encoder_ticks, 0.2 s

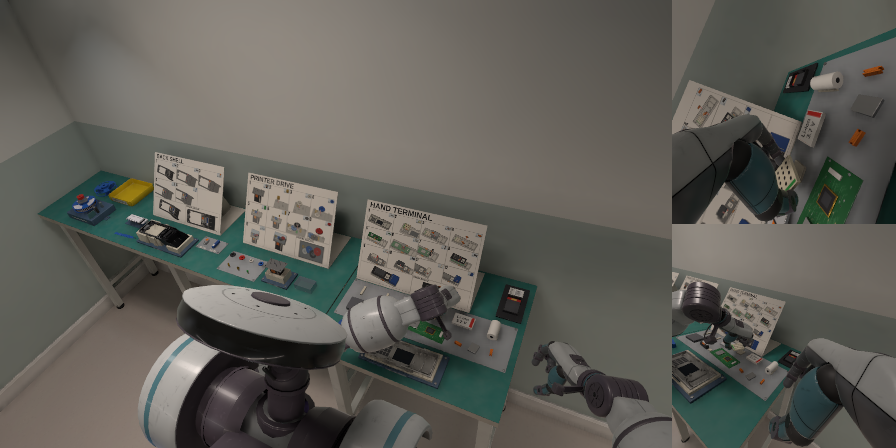R joints 72 95 -68 123 100 -23 7, 554 -377 174, 3 40 -91, 95 26 15, 32, tips 21 22 153, 22 94 154, 9 55 92. L joints 61 11 -51 100 -3 -91 16, 744 -44 53, 20 43 -88, -91 41 0, 26, tips 21 -26 153, 22 -90 154, 9 -55 80. Torso joints 474. Base. Camera -170 -356 1259, 63 44 -64, 47 -87 -13
2865,3132,1274,3448,3183,1788,2130,32,21,22,153,22,94,154,9,55,92,2738,2169,1465,3181,2013,1018,2232,26,21,-26,153,22,-90,154,9,-55,80,474,0,0,2048

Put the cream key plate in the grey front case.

2865,3132,1274,3448,3181,1787,2131,31,21,21,153,21,94,154,9,55,93,2717,2255,1460,3293,2111,1073,2144,11,22,-32,152,23,-83,153,9,-56,78,475,0,0,2048
